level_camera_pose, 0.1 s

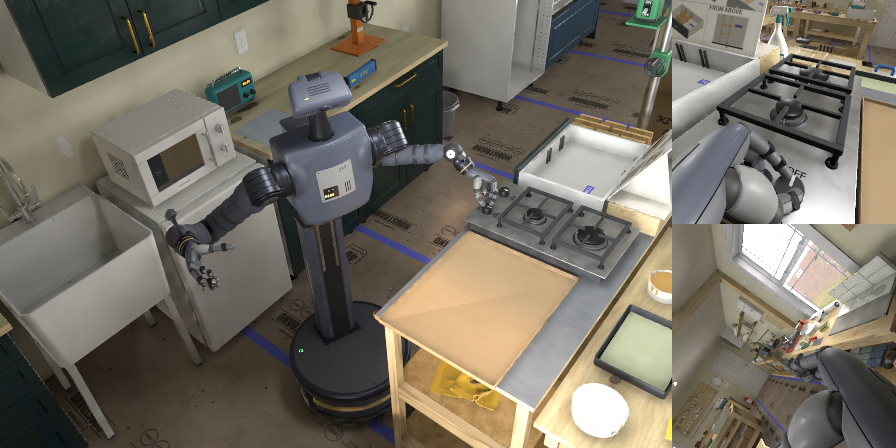R -416 1011 1113, 96 -7 -26, -26 1 -97, 96, tips 15 -12 123, 21 106 124, 4 106 125, -13 107 122, -28 104 102. L 402 1327 1657, 0 75 -66, -100 3 3, 5, tips 18 -32 124, 16 -60 125, 6 -44 74, -10 -40 66, -21 -39 60. Base. Camera 2269, -7 63 77, 99 11 0
R396753528596493474474501403096t500500500i500500500m500500500r500500500l500500500 L600832664500575434400503503005t500500500i500500500m500500500r500500500l500500500 B500500500

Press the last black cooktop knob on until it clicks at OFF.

R397752528596493474474501403096 L600834664498576435400500503050t491533498i496465498l500499500
